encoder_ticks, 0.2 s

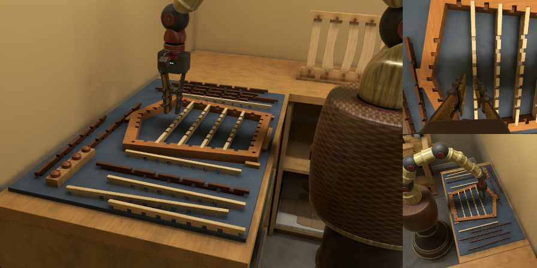R joints 2 29 32 81 1 36 84, 646 -14 80, 1 1 -100, -100 -7 -1, 19. Torso joints 249. Base. Camera 181 1062 537, 29 -86 -42, -94 -34 4
2066,2381,2415,2974,2055,2461,3002,19,249,0,0,2048

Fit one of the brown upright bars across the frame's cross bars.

2038,2448,2370,2886,2053,2531,3028,19,249,0,0,2048
